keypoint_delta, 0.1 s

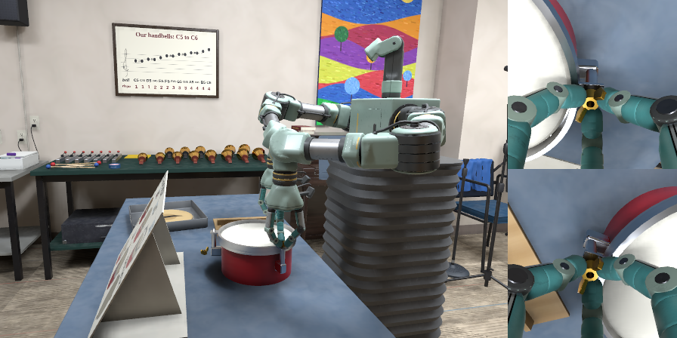R 73 334 1050, 0 100 0, -60 0 -80, 10, tips 0 -14 146, 10 6 145, -11 6 145. L 78 335 837, 0 100 1, 91 0 -41, 9, tips 0 13 145, 13 -7 146, -8 -5 144. Base. Camera 462, 0 18 98, 100 -2 0

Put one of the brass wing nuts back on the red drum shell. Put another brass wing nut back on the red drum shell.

R499501500499501486500501514t500507497i498494498m501496499 L500502501486499496511499502t501494497i488506494m503502498 B500500500
